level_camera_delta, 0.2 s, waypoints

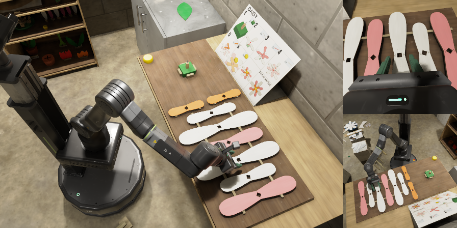R 265 1000 454, 65 72 25, 36 0 -93, 52. Base. Camera 1873, 0 83 56, 100 -1 0

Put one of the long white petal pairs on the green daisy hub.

R508502504 B500500500
